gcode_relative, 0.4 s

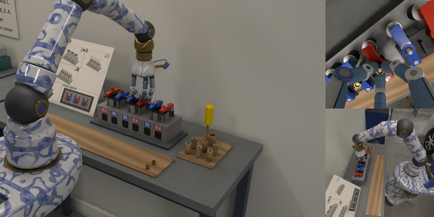R 568 -37 144, 0 0 -100, -91 -40 0, 6, tips 0 -10 146, 10 5 146, -9 6 145. Base. Camera -567 -798 737, 78 46 -43, 52 -85 4

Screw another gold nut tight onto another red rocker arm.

G91 G1 X0.0 Y0.0 Z0.0 A0.0 B0.0 C0.0 S12.0
M100 (thumb) -0.5 -20.2 10.0
M100 (index) 26.3 9.7 15.8
M100 (middle) -20.0 16.9 16.6
